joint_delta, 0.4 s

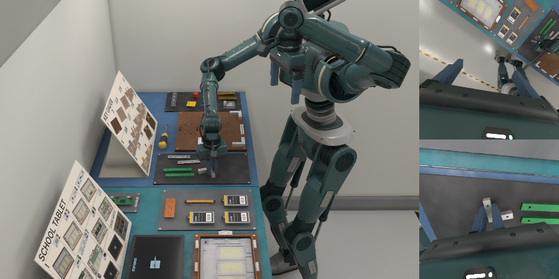R joints 65 10 -97 77 68 -74 -15, 434 7 15, 0 0 -100, 100 -5 0, 13. L joints 159 61 -126 93 -58 115 -151, 360 379 521, 0 0 -100, 0 -100 0, 110. Torso joints 472. Base. Camera 960 1428 1109, -29 -80 -53, -94 34 0

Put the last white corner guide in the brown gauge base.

R533518501544524481516487 L500499500500500500500500 B500500500
